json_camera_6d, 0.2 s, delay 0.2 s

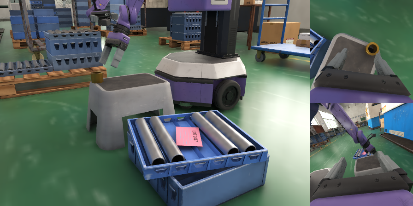R -236 -416 1221, 48 36 -80, -88 24 -41, 94. L -188 -165 1016, -37 93 -1, -65 -25 71, 82. Camera 496, -1 -94 -34
{"right": {"position": [-0.236, -0.416, 1.221], "rotation": [-0.043, -0.900, -0.434, -0.878, 0.242, -0.414], "gripper": 0.094}, "left": {"position": [-0.188, -0.165, 1.016], "rotation": [-0.662, -0.270, -0.700, -0.652, -0.253, 0.715], "gripper": 0.082}}

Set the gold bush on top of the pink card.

{"right": {"position": [-0.236, -0.416, 1.220], "rotation": [-0.043, -0.900, -0.434, -0.878, 0.242, -0.414], "gripper": 0.094}, "left": {"position": [-0.220, -0.159, 1.039], "rotation": [-0.713, -0.292, -0.638, -0.576, -0.274, 0.770], "gripper": 0.082}}
